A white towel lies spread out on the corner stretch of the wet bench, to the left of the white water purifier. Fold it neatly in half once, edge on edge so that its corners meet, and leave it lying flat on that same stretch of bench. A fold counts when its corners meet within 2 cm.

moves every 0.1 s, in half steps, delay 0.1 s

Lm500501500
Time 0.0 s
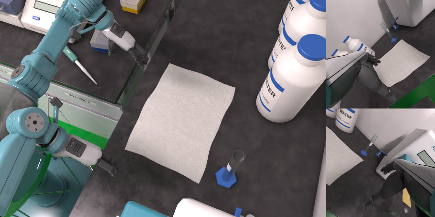C562 R447691316500600500592500462096t515488623i521606624m504606625e398650257 L463695404500600500408500538096t515512623i521394624m504394625e410696457

R503508510500498500500t500506501i500494501m500494500 L508508507500498500500t500494501i500506501m500506500
R508522524500492500500t500511501i500489501m500488500e507504515 L522518521500496500500t500489501i500511501m500512500
R516538542500488500500t500511501i500488501m500488500e507500528 L539532538500494500500t500489501i500512501m500512500
R522548555500484500500t500512500i500489500m500488500e514508537 L552542549500492500500t500488500i500512500m500512500
R522556561501480498500t500512500i500489500m500488500e523522541 L558550556501490498500t500488500i500511500m500512500e482520504
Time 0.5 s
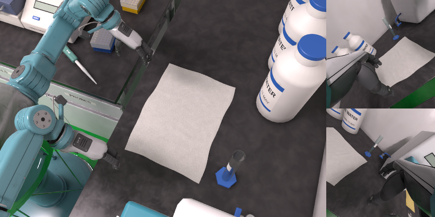C562 R450697323500600500595500468079t515499624i521593626m504594625e399650261 L469700410500600500406500535079t515501624i521407626m504406625e408697457

R525562560501480498500t500512500i500489500m500488500 L560554556501488498500t500488500i500510500m500512500
R523564558501480498500t500512500i500489500m500488500e532544535 L558554556499490497500t500488500i500511500m500512500
R522564557501480498500t500505500i500498500m500499500e532548535 L556556555499490497500t500489500i500510500m500510500e494516500
R520568556501480498500t501514498i500492499m500496499 L555560552501490498500t500496500i500502500m500501500
R521570553501480498500t500501500i500497500m500497500 L556562551501490498500t501487498i500508499m500504499
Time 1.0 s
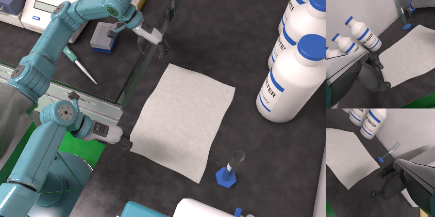C562 R456714339501600500599499486050t515515624i521580626m504580625e407659271 L485715425500600499403501526043t515483624i521424626m504424625e404702458

R519574547501480498500t500504500i500495500m500496500e526558529 L552568549501488498500t500498500i500503500m500502500
R516576542500480500500t499496500i500501500e530584517 L547570545501488498500t500495499i500506499m500504499
R515576535500480500500t500498500e527590512 L540572536501490498500t499503500i500499500m500501500
R509570527501482498500e519578505 L532570529501492498500t499503500e500508496
R505560517501486498500e513566500 L521562518501492498500
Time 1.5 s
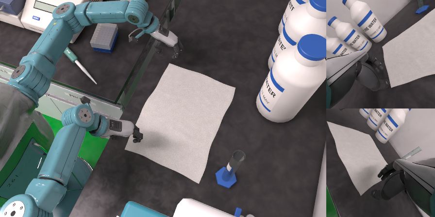C562 R460734350501600499600499505044t515518624i521576625m504576625e414678278 L497733437501600499401501517035t515478624i521428625m504427625e405703458

R504548508503490499500e510556497 L512548509501494498500
R501528503e505538493 L503530503
R500510500500498500500 L500512500
hold
hold
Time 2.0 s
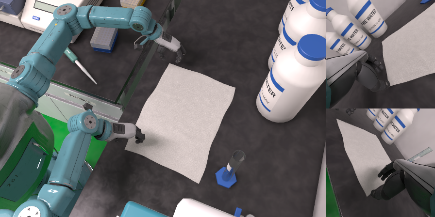C562 R461742352501600500599499511044t515517624i521576625m504576625e416690278 L499742439501600500401501513038t515480624i521427625m504426625e405704458

R501504498 L500504500
R501522496e501524496 L502522501
R503544497e502548494 L504542501
R503554497e501560496 L504552501e499514497
R501552498e498556499 L502552501
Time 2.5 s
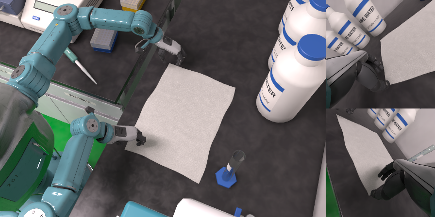C562 R461749352501600500599499511044t515517624i521576625m504576625e416695278 L500749439501600500401501513038t515480624i521427625m504426625e405704458

R500542500e497540501 L500542500
R500530500501502498500 L499530502
R500516500
R500508500500500500500 L499510502
Lt501499501m500500501
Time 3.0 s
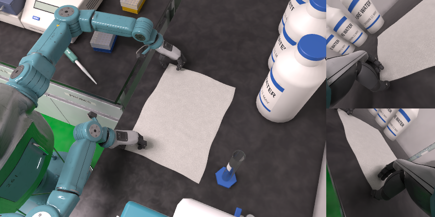C562 R461756351502600501599498510044t515517624i521576625m504576625e416704278 L500756439502600500401502513039t515481624i521427625m504427625e405706457

hold
Rt500502501i500498500m500497500 Lt500498500i500502500m500502500
Rt500504500i500495500m500495500 Lt500495500i500504500m500505500
Rt500505500 Li500504500m500505500
Ri500495500m500495500 L500510500i500504500m500505500
Ri500495500m500495500 Lt500495500i500504500m500505500
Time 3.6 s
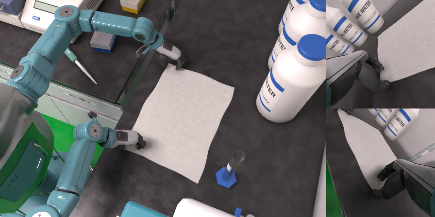C562 R461756351501600501599499511039t515518624i521573625m504572625e416704278 L500755439501600500401501513034t515480624i521430625m504431625e405706457

Ri500495500m500495500 Lt501494500i500504500m500505500
Rt501505500i500495500m500495500 Li500504500m500505500
Ri500495500m500495500 Lt501493500i500504500m500505500
Rt501506500i500495500m500495500 Lt501492499i500504500m500505500
Ri500495500m500495500 Lt501491499i500505500m500505500
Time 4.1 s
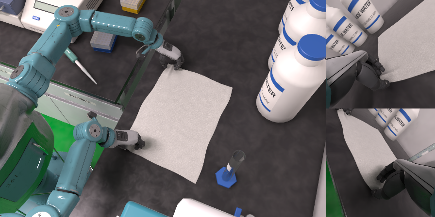C562 R461756351501600501599499511031t515519624i521565625m504565625e416704278 L500755438501600500401501513026t514479625i521436625m504438625e405706457

Rt500507500i500495500m500495500 Lt501491499i500505500m500505500
Rt501507500i500495500m500495500 Li500505500m500505500
Rt501508500i500495500m500495500 Lt501493500i500505500m500505500
Rt501509500i500494500m500495500 Lt500493500i500505500m500505500
Rt500510499i500494500m500495500 Lt500492500i500505500m500505500
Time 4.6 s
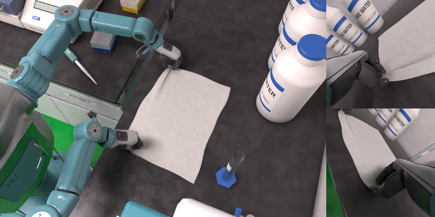C562 R461755351501600501599499511022t515521625i521558626m504557625e416704278 L500755438501600500401501513013t515473625i521444625m504446625e405706457

Rt500511499i500494500m500494500 Lt500490499i500505500m500505500
Rt500511499i500494499m500494500 Lt501489499i500506499m500505500
Ri500494498m500494499 Lt501489499i500506499
R503510499t501508500m500496500 Lt501491499
Rt501508500 L501512503t501490499
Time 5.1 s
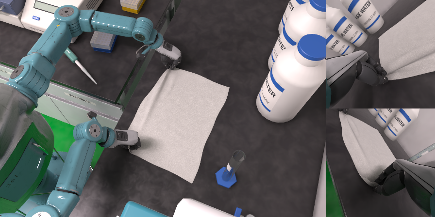C562 R461755352501600501599498511003t515531625i521548625m504549625e416704278 L500755438501600500401501513000t515467626i521451625m504453626e405706457

Rt501509499 Lt501491498i500502499
Rt501511499 Lt501485496i499507498m500503498
Rt501512499 Lt502479493i498510496m500505497
Rt501512498 Lt502477492i498512495m501506497
Rt501511497i499499500m500498499
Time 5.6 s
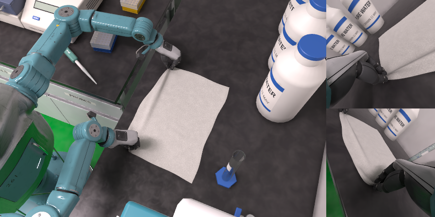C562 R461755352501600501599498511000t515534627i521549625m504548626e416703277 L500755438502600500401502513000t515465626i521451625m504453625e405706457

Rt501517494i499495498m500495497
Rt502522492i499490496m501493496
Rt502523492i499489495
hold
hold
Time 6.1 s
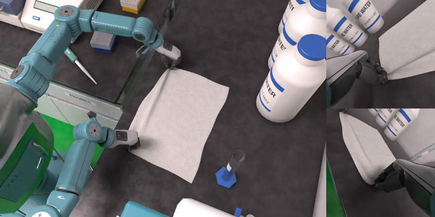C562 R461755352502600501599498511000t515536626i522550625m505548626e416703277 L500755439502600500401502513000t515465626i522452625m505454626e405706457

R504508500 L501510503
R504496500 L501498503
R503478499 L501480503
R501454498 L502454501
R499442497 L500442500
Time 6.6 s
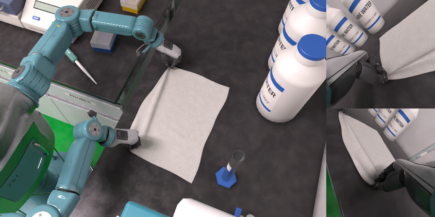C562 R461752351502600500599498511000t515537626i522550625m505548626e416702277 L500752439501600500401501513000t515465626i522452625m505453626e405706457

R500462500 L500462500
R500488500
hold
L500500500
R500496500 L499496502
R495474502 L497476503
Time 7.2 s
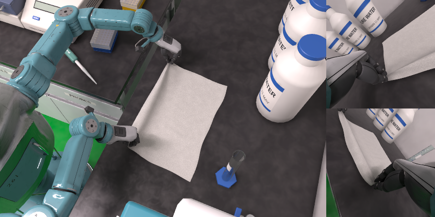C562 R461745351502600500599498511000t515537626i522550625m505548626e416698277 L500745439502600500401502513000t515465626i522452625m505453626e405706457

R490448505501500498500 L492450505
R487424506e497438503 L487422506
R487408506499500497500e490404505 L485406505
R485398505500500496500e481388506 L487398506
R485398505e473388509 L486398508501500503500
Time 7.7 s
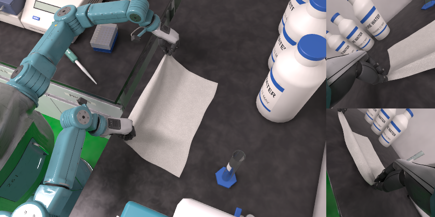C562 R459730352504600500599496511000t515537626i522550625m505548626e415685277 L498730440502600500401502513000t515465626i522452625m505453626e406705457

R490398505501500498500e462392510 L490398505
R492398504501500498500e457402512 L492398504
R495400502501500496500e455414513 L495400502
R497406501e457430514 L497406501
R505420498501500498500e464448512 L504422500501500503500
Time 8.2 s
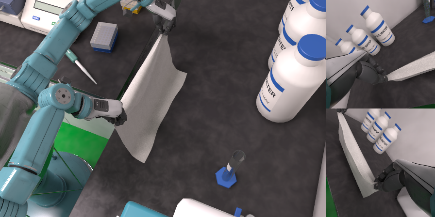C562 R456702353507600501599493511000t515537626i522550625m505548626e405657280 L495702441501600500401501514000t515465626i522452625m505453626e415697455

R510438495499500497500 L512440496
R526476488500500496500 L526476488
R543512482501498496500 L543512482
R556536476501498496500 L556536476
R557544472 L558544475
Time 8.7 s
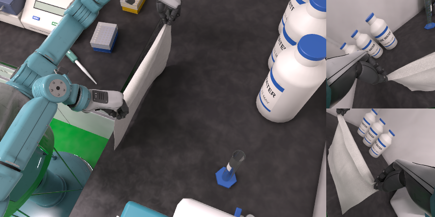C562 R462691351510600501599490511000t515537626i522550625m505548626e401651281 L500691439500600500401500514000t515465626i522452625m505453626e423689451

R557548472500498496500e527540484 L558548475
R557552474 L558550475
R556554476501498496500 L558552475
R556552476502498494500e527554484 L554554475
R554554475500498494500e526556486 L553554477
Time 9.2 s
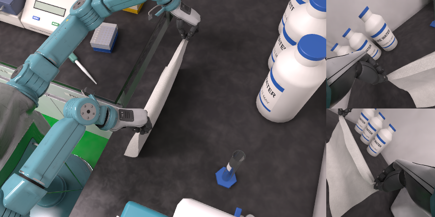C562 R477704344512599502598488513000t515537626i522550625m505548626e408662278 L516704432499600500401499514000t515465626i522452625m505453626e429687447

R554556475e522556491 L553556477e516496487
R551554476500498496500e519558494 L553554477e531498475
R549556478502498494500e517556494 L553556477e538502472
R551554478e513558499 L551554476e535498468
R546548479500500496500e509552503 L546546481e532494465
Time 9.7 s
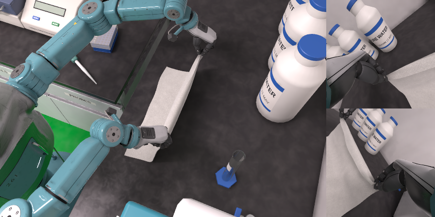C562 R492719338516599503598483514000t515537626i522550625m505548626e414677275 L530719426499600500401499514000t515465626i522452625m505453626e437686440

R535538485500498496500 L535538485e528496470
R528530487 L528530487e520498475
R516518491 L515516493e514498486
hold
hold
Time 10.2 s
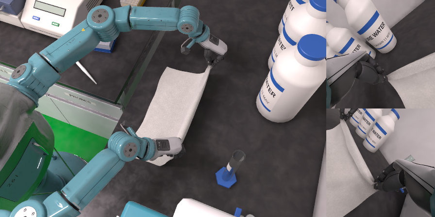C562 R501728334518598503597482515000t515537626i522550625m505548626e416687277 L539728422500600500401500514000t515465626i522452625m505453626e444685432

L499500502
hold
hold
hold
L500500500
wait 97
R480500508499500502500 L480500508
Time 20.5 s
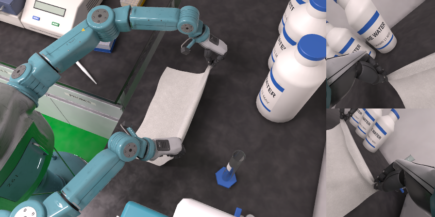C562 R501728334519598503597481515000t515537626i522550625m505548626e416686277 L539728422500600500401500514000t515465626i522452625m505453626e444685433

R458502516499502504500 L458502516
R439504522500502506500 L439504522
R427510524499502508500 L427510524
R422518527498502510500 L422518527
R423522529498502510500e502512494 L421524528
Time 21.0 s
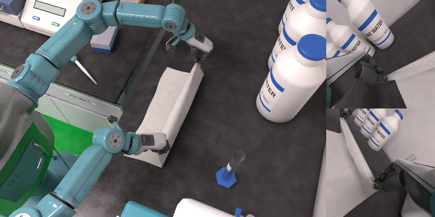C562 R486730339514599502598486514000t515537626i522550625m505548626e415684273 L525730427500600500401500513000t515465626i522452625m505453626e433688444

R426528528498502510500e503524497 L426530526
R431536526498502510500 L429538525
R436546523498502510500 L434548522
R441556521498502510500e504534508 L441556521
R455560517498502510500e504552508 L456560516
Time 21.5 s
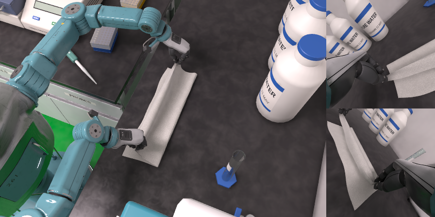C562 R467740346506600501599494512000t515537626i522550625m505548626e416687272 L506740434501600500401501513000t515465626i522452625m505453626e414701455

R470560512499502508500e503560510 L468558512
R482550508500502506500e500554506 L482548508
R490536503e499538504 L490536503
R496520500499500502500 L497520501
hold
